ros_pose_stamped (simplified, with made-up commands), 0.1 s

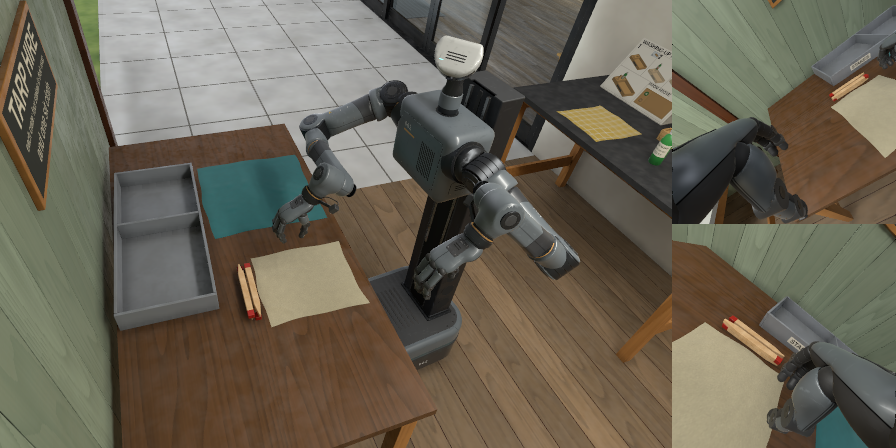R 555 21 125, 1 0 -100, 99 -15 1, 38, tips 17 19 124, 26 75 125, 6 73 125, -15 74 121. L 372 453 316, 0 -1 -100, -100 2 0, 73, tips 17 -2 124, 28 -90 125, 6 -93 125, -17 -92 121. Base. Camera 932 947 1129, -36 -63 -69, -90 44 7
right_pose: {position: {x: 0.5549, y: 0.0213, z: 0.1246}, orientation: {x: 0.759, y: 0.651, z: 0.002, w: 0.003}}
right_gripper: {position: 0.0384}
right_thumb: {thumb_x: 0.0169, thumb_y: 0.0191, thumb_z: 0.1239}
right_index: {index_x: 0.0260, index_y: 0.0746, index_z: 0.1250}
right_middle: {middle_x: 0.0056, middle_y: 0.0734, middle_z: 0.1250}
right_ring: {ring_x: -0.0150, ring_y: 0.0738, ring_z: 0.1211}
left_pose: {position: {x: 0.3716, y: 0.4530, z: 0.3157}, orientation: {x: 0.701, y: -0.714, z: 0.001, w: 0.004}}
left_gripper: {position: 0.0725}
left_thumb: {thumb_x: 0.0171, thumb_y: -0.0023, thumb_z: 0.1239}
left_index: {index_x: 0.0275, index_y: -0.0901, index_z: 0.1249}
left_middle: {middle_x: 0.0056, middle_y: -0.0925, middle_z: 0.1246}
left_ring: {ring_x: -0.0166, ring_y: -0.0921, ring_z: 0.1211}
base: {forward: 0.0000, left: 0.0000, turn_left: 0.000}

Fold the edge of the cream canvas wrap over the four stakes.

right_pose: {position: {x: 0.5682, y: 0.0182, z: 0.1244}, orientation: {x: 0.753, y: 0.657, z: 0.004, w: -0.001}}
right_gripper: {position: 0.0375}
right_thumb: {thumb_x: 0.0169, thumb_y: 0.0181, thumb_z: 0.1239}
right_index: {index_x: 0.0260, index_y: 0.0736, index_z: 0.1250}
right_middle: {middle_x: 0.0056, middle_y: 0.0723, middle_z: 0.1250}
right_ring: {ring_x: -0.0151, ring_y: 0.0721, ring_z: 0.1211}
left_pose: {position: {x: 0.4125, y: 0.4169, z: 0.2885}, orientation: {x: 0.691, y: -0.723, z: 0.004, w: 0.007}}
left_gripper: {position: 0.0540}
left_thumb: {thumb_x: 0.0171, thumb_y: -0.0123, thumb_z: 0.1239}
left_index: {index_x: 0.0265, index_y: -0.0791, index_z: 0.1249}
left_middle: {middle_x: 0.0056, middle_y: -0.0805, middle_z: 0.1246}
left_ring: {ring_x: -0.0156, ring_y: -0.0801, ring_z: 0.1211}
